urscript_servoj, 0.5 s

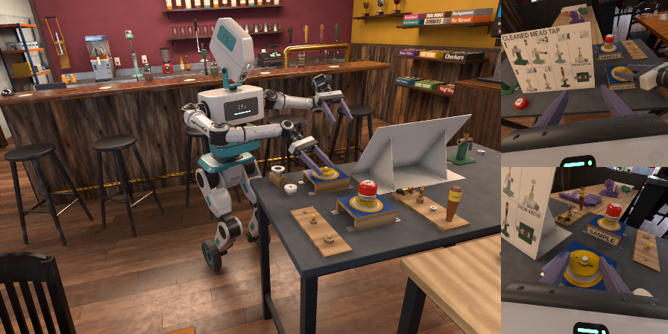R joints 84 5 -90 79 -154 70 80, 679 66 74, 86 11 -50, 13 -99 0, 71. L joints 53 67 -22 121 -112 77 27, 546 302 211, 79 -21 -58, -26 -97 0, 80. Torso joints 262. Base. Camera 1492 -801 618, -78 48 -41, 55 84 -6
servoj([1.4706, 0.0793, -1.5734, 1.3782, -2.6817, 1.2130, 1.3889]) # right
rq_move(114) # right
servoj([0.9315, 1.1689, -0.3884, 2.1200, -1.9501, 1.3435, 0.4742]) # left
rq_move(95) # left
set_torso([0.262])
set_base([0.000, 0.000, 0.0000])

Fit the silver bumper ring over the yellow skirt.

servoj([1.4740, 0.0805, -1.5749, 1.3789, -2.6770, 1.2121, 1.3883]) # right
rq_move(72) # right
servoj([0.9344, 1.1678, -0.3887, 2.1191, -1.9492, 1.3458, 0.4738]) # left
set_base([0.000, 0.000, -0.0003])
